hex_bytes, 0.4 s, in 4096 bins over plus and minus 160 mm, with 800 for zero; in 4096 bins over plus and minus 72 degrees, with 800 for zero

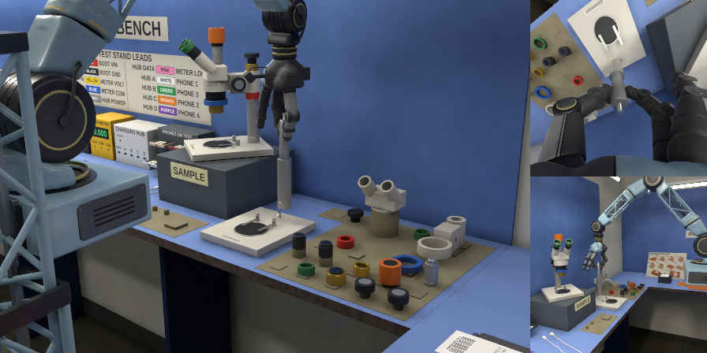R 41 341 1536, -1 100 4, -31 -4 95, 18, tips 0 -22 175, 30 96 176, 0 19 177, -30 95 176. Base. Camera 599, 0 29 96, 100 2 0

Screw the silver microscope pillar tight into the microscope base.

8608B683A8027FD7E6FB0800800800800800800800800800800800800800800800
